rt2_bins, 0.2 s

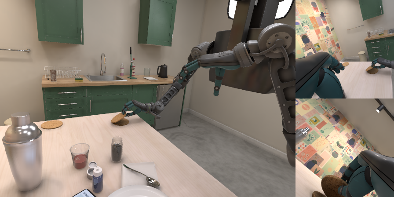R 475 -353 55, 85 -14 -51, 52 3 85, 1, tips 16 38 124, 20 56 125, 5 52 126, -13 49 122. L 415 105 326, -5 -42 -91, -63 72 -30, 96, tips 15 12 123, 21 -106 124, 4 -106 125, -13 -107 122. Base. Camera 833 473 418, -50 -82 -28, -86 50 8

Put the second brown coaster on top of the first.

0 125 129 123 128 128 128 255 128 128 128 128 128 128 128 128 128 128 128 128 128 128 128 128 128 128 0 128 128 128 128 128 128 128 128 128 128 128 128 128 128 128
